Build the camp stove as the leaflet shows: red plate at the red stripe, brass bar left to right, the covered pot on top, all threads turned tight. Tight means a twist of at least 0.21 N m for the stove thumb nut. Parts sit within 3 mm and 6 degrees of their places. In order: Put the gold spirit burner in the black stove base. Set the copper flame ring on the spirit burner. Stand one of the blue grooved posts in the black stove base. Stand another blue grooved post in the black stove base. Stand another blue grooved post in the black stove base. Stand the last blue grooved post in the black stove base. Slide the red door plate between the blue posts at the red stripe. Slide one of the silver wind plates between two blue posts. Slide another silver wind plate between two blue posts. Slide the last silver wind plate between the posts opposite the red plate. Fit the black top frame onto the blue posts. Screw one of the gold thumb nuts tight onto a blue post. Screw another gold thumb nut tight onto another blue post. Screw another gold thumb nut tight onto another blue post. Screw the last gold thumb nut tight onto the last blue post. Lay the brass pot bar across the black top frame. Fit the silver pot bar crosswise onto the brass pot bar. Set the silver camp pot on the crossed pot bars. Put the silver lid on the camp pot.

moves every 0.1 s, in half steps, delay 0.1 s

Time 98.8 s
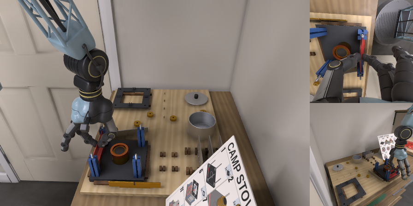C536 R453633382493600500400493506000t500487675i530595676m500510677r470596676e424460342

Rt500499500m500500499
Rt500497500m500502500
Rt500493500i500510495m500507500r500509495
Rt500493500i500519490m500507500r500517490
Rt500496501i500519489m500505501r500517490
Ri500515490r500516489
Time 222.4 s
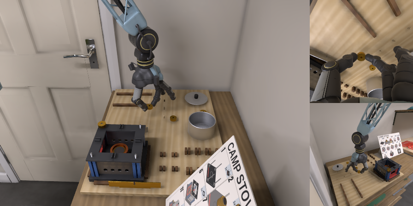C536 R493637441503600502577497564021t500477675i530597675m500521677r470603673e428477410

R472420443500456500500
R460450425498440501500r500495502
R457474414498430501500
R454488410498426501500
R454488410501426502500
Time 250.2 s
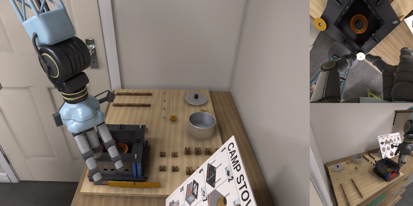C536 R453624366502600498560497420025t500474675i530614666m500522677r470612667e405451391

R498500501500388500500i500506495m500503501r500509493
R499500498500388500500i500510492r500507494
R500500500500386500500
R500500500500386500500
R502500499500382500500r500504496
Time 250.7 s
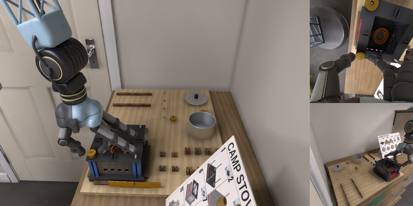C536 R453625367503600501598497519034t500470675i530624658m500528678r470621660e406448375

R499500498500380500500
R500500500502378499500
R500500500500378500500e506502445
R502500499500378500500
R500500500500382500500e508504454
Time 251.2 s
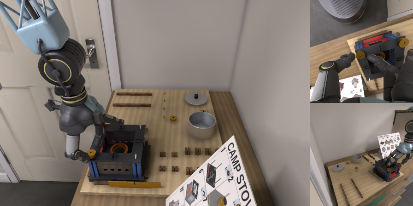C536 R453624366501600504529496596034t500470675i530625657m500528678r470622660e407448360

R500500500500418500500
R500500500500464500500
hold
hold
hold
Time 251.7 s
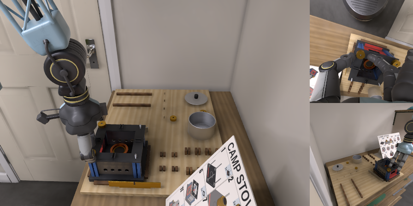C536 R453625367499600504481496598034t500470675i530625657m500528678r470622660e409449354

R497500500501534502500
R494502499503560500500
R496504498503548500500
R498506497504520499500
R499506498506504501500
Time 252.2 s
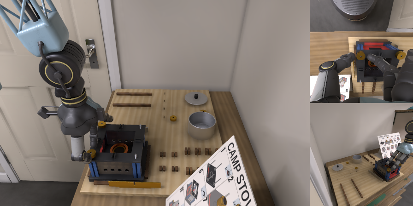C536 R452625366500600505510495599034t500470675i530625657m500528678r470622660e408448355

R499506498t500501500m500499500r500503497
R500502500503498500500t500504500m500495500
hold
Rt500504500m500495500
Rt500504500m500495500
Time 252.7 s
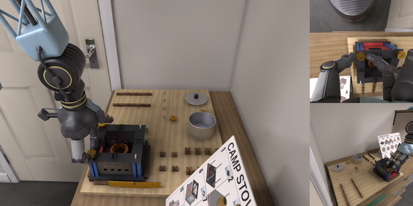C536 R452626366500600508510492599027t500473675i530625657m500524678r470621660e410449352

Rt500499500m500495500
Rt500501500m500499500
Rt500511497i500497503m500484494r500502498
Rt500521492i500493506m500471486r500498501
R500500500500504500500t500517494i500493506m500475489r500493505
R500500500500516500500t500513495i500492506m500481492r500492506
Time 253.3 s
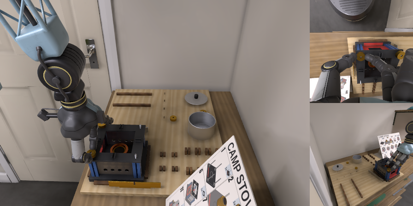C536 R452626366500600508510492599021t500475675i530622659m500520678r470618662e410449352

R500500500500528500500t500516494i500492506m500477490r500495503
R500500500500534500500t500515495i500492506m500478491r500498501
R500500500500536500500t500511496i500492505m500483493
R500500500500536500500i500492505
R500500500500536500500i500492505
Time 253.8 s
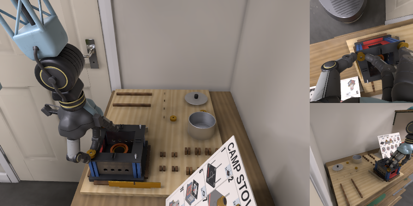C536 R452626366502600508535492593021t500475675i530608670m500520677r470603674e409449354

R500500500499538498500t500513495i500492505m500480492
R500498500499538498500i500494503
R500498500500536500500t500512496m500481493r500505497
R500500500500536500500t500514495m500478491
R499500498500536500500t500517493i500497501m500474488
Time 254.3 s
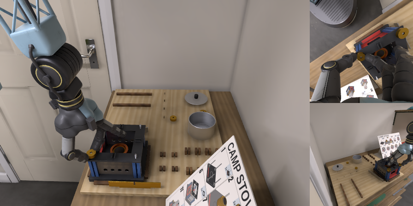C536 R452626366504600507563492577022t500476675i530599675m500521678r470604673e408448359

R499500498500536500500t500519492m500469486r500503498
R502500496500536500500t500521491i500497501m500466483
R502498496500536500500t500523490i500498501m500462480
R500498497500538500500t500524490m500461479
R499500498500536500500t500524489
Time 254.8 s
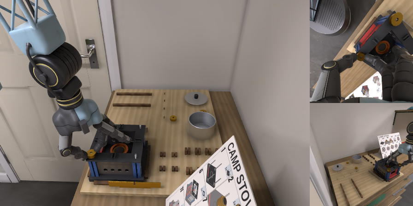C536 R452626366506600505584492553018t500477674i530595676m500519677r470606672e408448363

R499502498500536500500m500463480
R497506500498536501500t500523490m500468484
R500510500498536501500t500513495m500470484
R500510500498536501500t500513495i500501499m500469483r500503498
R499510498500536500500e506508531
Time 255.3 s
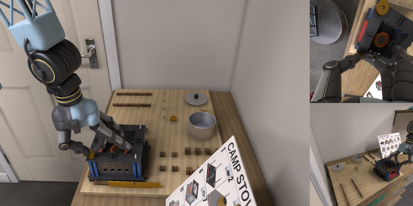C536 R452625366507600503596492527006t500486671i530595676m500515675r470606672e406447369

R499510498500536500500t500514494m500467482r500502498e505508529
R497510500500538500500
R497510500500536500500i500499501
R497510500500528500500
R497510500500520500500
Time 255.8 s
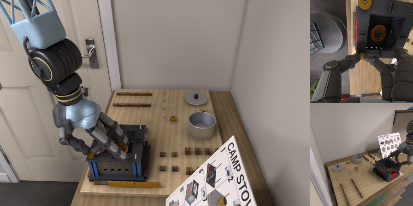C536 R452625366508600500599492493005t500486671i530596676m500515676r470602674e405448376

R497510500498514501500
R500500500500498500500
hold
hold
hold
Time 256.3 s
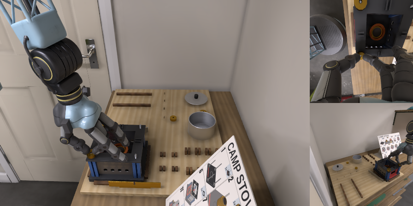C536 R452625366508600500599492490005t500485671i530595676m500514676r470602674e404448377

hold
R499502498500510500500
R499502498500522500500
R497502500500528500500
R497502500500526500500
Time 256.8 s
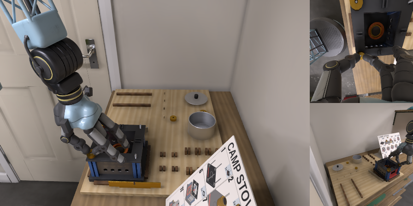C536 R452624366507600500598493481005t500485672i530595676m500514676r470602674e404448378

R498502501500518500500
R498502501
hold
hold
R498502501500508500500
R498502501500514500500
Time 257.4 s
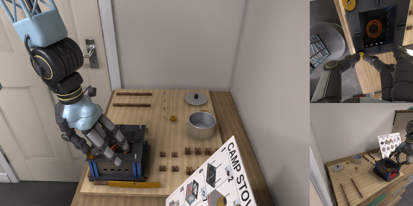C536 R452624366507600499596493472005t500485672i530595676m500514676r470602674e404448381

R498502501499512498500
hold
R498502501500504500500
hold
hold
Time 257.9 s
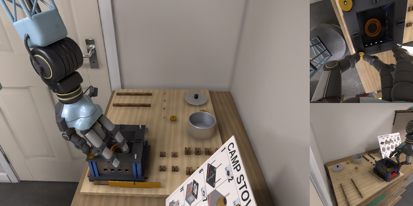C536 R452624366507600498594492466006t500485672i530595676m500514676r470602674e404449382

R500500500500500500500
hold
hold
hold
Rt500516493r500506497
Rt500511495i500506497m500476486
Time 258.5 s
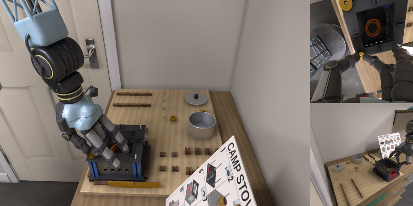C536 R452624366507600498594493467006t500484672i530595676m500513676r470602674e404449382

R498502501500504500500t500497500i500517491m500495496r500510493
Rt500486503i500517490m500513501r500515489
Rt500483504i500518488m500517502r500512491
Rt500480505i500515489m500517503r500510492
Rt500485504i500512491m500508502r500507494
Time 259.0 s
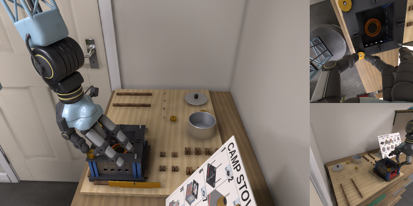C536 R452624366507600498594493465022t500477673i530613666m500522676r470618663e404449383

Rt500495501
Rt500501500i500502498
hold
Ri500502498
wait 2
R500494500
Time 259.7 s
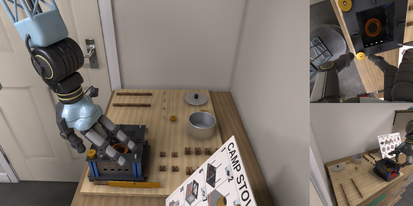C536 R452625366507600498593493465040t500467676i530622659m500531678r470624658e404449383

R498486501
R498474501
R498466501
R500474500
R500488500
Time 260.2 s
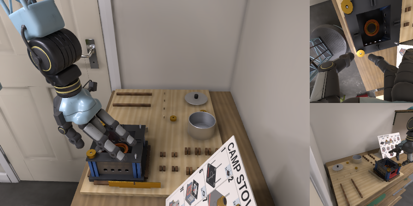C536 R452619366507600498593493465040t500467676i530622659m500531678r470624657e399446384

R502500499500500500500
hold
R499500498
R498498501m500501500
R510490513500494500500
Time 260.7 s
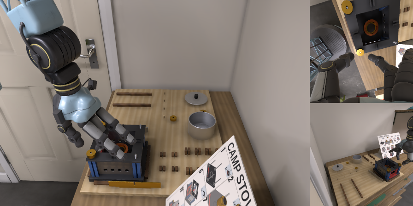C536 R452618366507600498593493465040t500467676i530622659m500531678r470624657e397446383

R525480526500486500500
R549484548500472500500
R568498569498462501500
R579512581498456501500
R581514584498454501500
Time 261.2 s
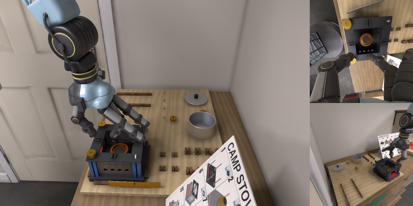C536 R463616377507600499599493486041t500467676i530622659m500531678r470624657e398447387

R580512582500454500500
R580510582500454500500
R580512582500454500500e545538529
R580512582500454500500e546540530
R580512582501454502500e548542526
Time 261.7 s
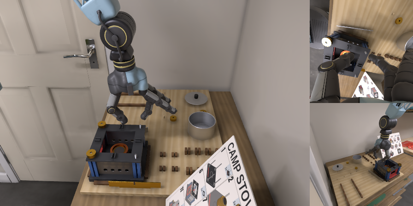C536 R484620398505600500596495527041t500467676i530622659m500531678r470624657e409456396

R580512582500454500500
R580514582500454500500
R579512583500454500500
R580514582500456500500
R579520581502456499500
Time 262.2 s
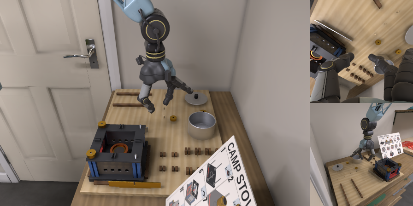C536 R504623420503600501577497564041t500467676i530622659m500531678r470624657e422468403

R566542568502462499500
R552568551502470499500
R527576529500484500500
R511566512502494499500
R500538500
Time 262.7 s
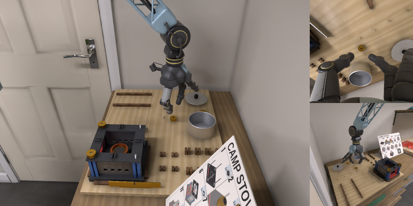C536 R517635433501600502559498581041t500467676i530622659m500531678r470624657e436485408

R500514497
hold
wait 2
R499500498
hold
hold
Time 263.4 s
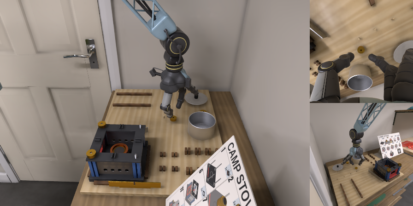C536 R518640433502600503558496581041t500467676i530622659m500531678r470624657e438488408

hold
R495516504
R492534506
R494546505
R498542501e511526514
R499526498e506518511
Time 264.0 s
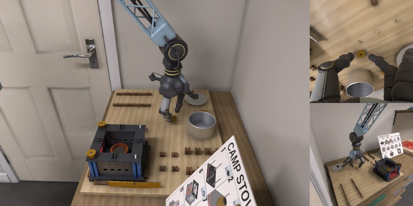C536 R517647434502600503558497581041t500467676i530622659m500531678r470624657e439491410

Re502506503
R502498499500500500500
R500498497
hold
R500502500
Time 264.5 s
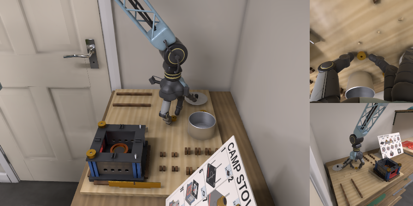C536 R516649434502600503558497581041t500467676i530622659m500531678r470624657e440493411

R500504500
R500506500
R500506500
hold
R500500500
Rt500499500
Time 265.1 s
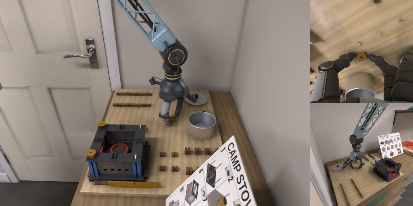C536 R516650434502600503558497581041t500467676i530622659m500531678r470624657e441494411

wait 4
Rt500503500i500502498m500497500
Rt500507500m500493500
Rt500510500m500490500
Rt500512500m500489500
Rt500502499m500496499
Rt500504498i500501499m500493497r500498501
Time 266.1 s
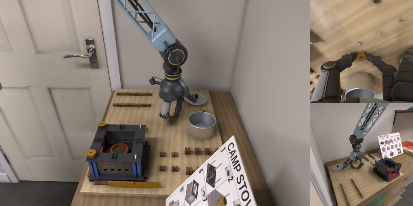C536 R516650434502600503558497581024t500475676i530622660m500522679r470624657e441494411

Rt500507497i500497502m500487495r500494505
Rt500510497i500493505m500486495r500493506
Ri500493506r500492506
Ri500496503r500492506
Ri500498501r500492506
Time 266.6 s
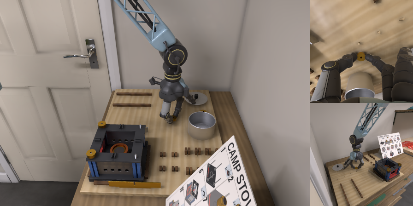C536 R516650434502600503558497581021t500476675i530611668m500520677r470617663e441494411

Ri500498502r500492505
Ri500496502r500492505
R499488498r500493504
R499464498i500499501r500493504
R496440491500494500500
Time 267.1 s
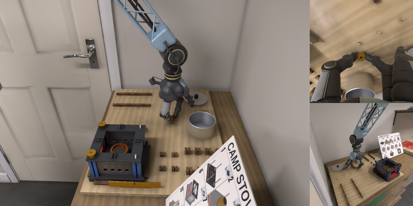C536 R516650434502600503558497581021t500476675i530606671m500520677r470606671e441493411

R487426470500480500500r500495502
R475430444500464500500
R467444420500450500500r500496501
R461460406498440501500r500496502
R458468401498436501500
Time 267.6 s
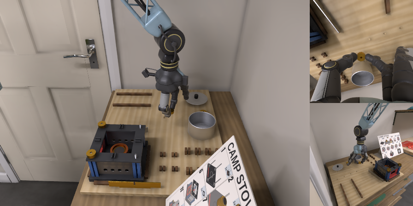C536 R513635426502600503543496590021t500476675i530606672m500520677r470598675e435479399

R458468401498434501500
R456468400498436501500e482454413
R459468400500436503500e479458416
R458470401500436503500e476462415
R458468401498436501500
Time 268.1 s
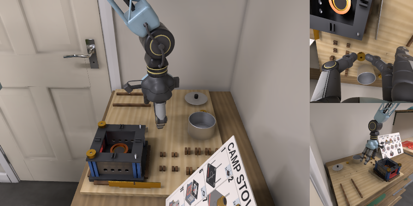C536 R501626399500600504481496598021t500476675i530606672m500520677r470594677e430466376

R458468401498436501500
R459468403498436501500
R459472403500436503500
R463482415500444503500
R475508444500464500500
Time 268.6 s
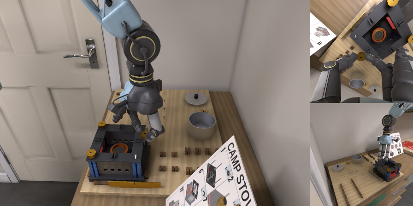C536 R490618374498600503431497572021t500476675i530606672m500520677r470594677e422457355

R488526474500482500500
R497522492
hold
hold
hold
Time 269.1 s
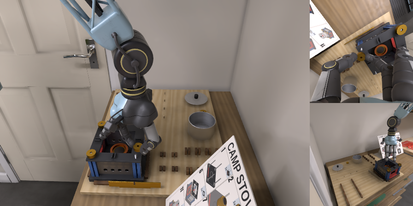C536 R486620366498600503419497558021t500476675i530606672m500520677r470594677e421457348

hold
hold
hold
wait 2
R494504492
R486510485502500499500
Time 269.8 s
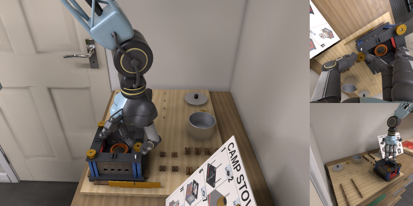C536 R486620366498600503419497559021t500476675i530606672m500520677r470594677e421457349

R488508487
hold
hold
R500500500
hold
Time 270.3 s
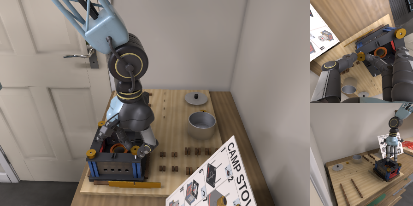C536 R485622364498600503419497558021t500476675i530606672m500520677r470594677e421457347

R499504498
R500506500
R500510500
R500508500
R500510500
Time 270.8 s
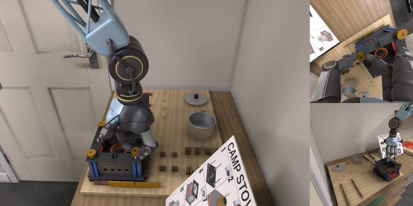C536 R484623364498600503419497559021t500476675i530606672m500520677r470594677e422458347

R500508500
R500510500
R500508500
R500510500
R500508500
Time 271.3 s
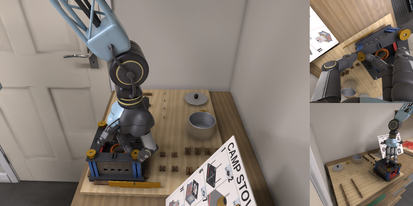C536 R484625364498600503419497559021t500476675i530606672m500520677r470594677e424459347

R500498500
hold
hold
hold
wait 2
R501500502501546502500t500510497
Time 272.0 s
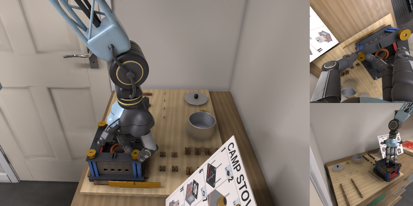C536 R484625364498600503419497559021t500476675i530606672m500520677r470594677e424459347

R502498503500592503500
R502498503500614503500
R502498503498616501500m500485495
R501498502500616500500
R501498502500616500500e493496560
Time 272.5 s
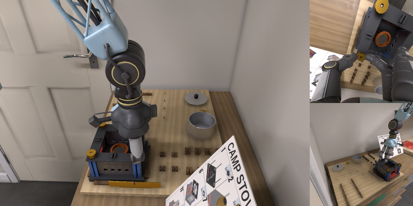C536 R484625364499600504488496599021t500476676i530606672m500521678r470594677e423458355

R503498500500616500500
R503498500500616500500
R503498500500614500500
R503498500500612500500
R503498500500612500500
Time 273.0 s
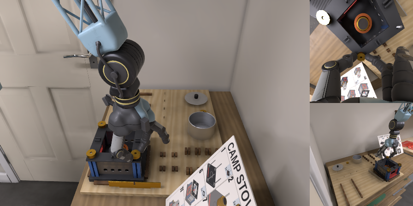C536 R484625364502600503572496570020t500476676i530606672m500520678r470594677e422458370

R502496499499610498500e493508570
R502496499499608498500
R502498499500606500500
R502498499500606500500
R502496499500606500500e495520572
